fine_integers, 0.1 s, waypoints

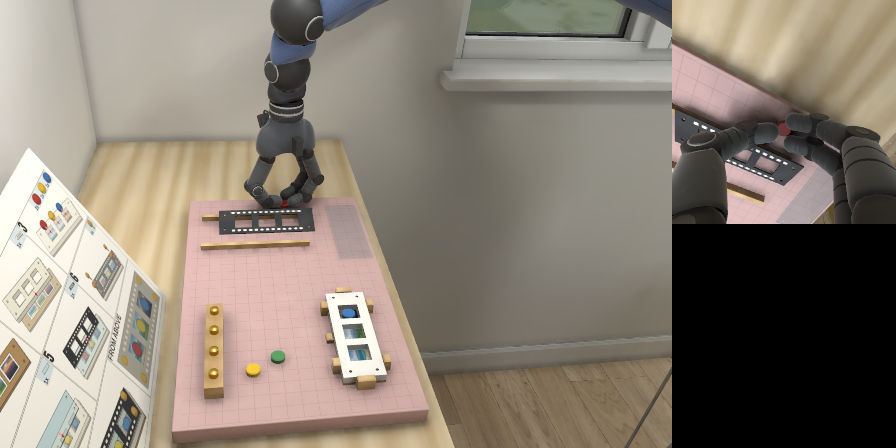R 841 -344 893, 1 0 -100, -78 -63 -1, 6, tips 0 -18 160, 15 11 161, -15 11 161. Camera 691 642 1502, 4 -84 -55, -99 -9 6
84116,-34367,89324,-28320,13511,-70,617,0,-1781,15970,1517,1106,16090,-1517,1066,16119

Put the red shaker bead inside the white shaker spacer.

84104,-34383,89719,-28289,13482,-120,0,0,-985,15570,1517,806,15790,-1517,571,15824
